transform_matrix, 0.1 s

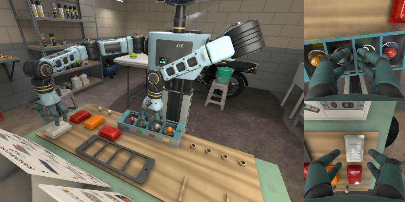R 585 -367 84, 0 0 -100, 1 -100 0, 63, tips 19 -40 131, 19 40 131, -19 40 131, -19 -40 131. L 383 8 66, 5 -7 -100, -4 -100 7, 17, tips 19 17 131, 19 -16 131, -19 -16 131, -19 17 131. Base. Camera 878 236 464, -81 -37 -47, -43 90 4
right matrix: 1.000 0.012 0.000 0.585 0.012 -1.000 0.001 -0.367 0.000 -0.001 -1.000 0.084; gripper: 0.063; thumb: 0.019 -0.040 0.131; index: 0.019 0.040 0.131; middle: -0.019 0.040 0.131; ring: -0.019 -0.040 0.131
left matrix: 0.998 -0.043 0.053 0.383 -0.040 -0.997 -0.069 0.008 0.055 0.066 -0.996 0.066; gripper: 0.017; thumb: 0.019 0.017 0.131; index: 0.019 -0.016 0.131; middle: -0.019 -0.016 0.131; ring: -0.019 0.017 0.131
base: 0.000 0.000 0.000

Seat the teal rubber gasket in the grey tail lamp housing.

left matrix: 1.000 -0.009 0.000 0.380 -0.009 -0.999 -0.049 0.008 0.000 0.049 -0.999 0.066; index: 0.019 -0.017 0.131; middle: -0.019 -0.017 0.131
